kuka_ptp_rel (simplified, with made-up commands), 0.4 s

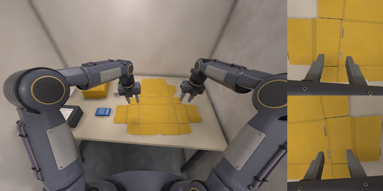R joints 0 27 -1 83 -13 69 4, 511 -243 120, 0 14 -99, -1 -99 -14, 40. L joints -20 35 1 84 -13 66 26, 500 59 119, 0 -13 -99, -1 -99 13, 40. Torso joints 435. Base. Head 0 46. Camera 54 -1 629, 69 0 -72, 0 -100 0

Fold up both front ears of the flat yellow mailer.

R: PTP_REL {A1 1.10, A2 -13.98, A3 -1.41, A4 19.37, A5 -2.26, A6 -5.58, A7 -0.83}
L: PTP_REL {A1 -3.09, A2 -11.68, A3 -0.52, A4 18.84, A5 -2.07, A6 -5.98, A7 5.07}
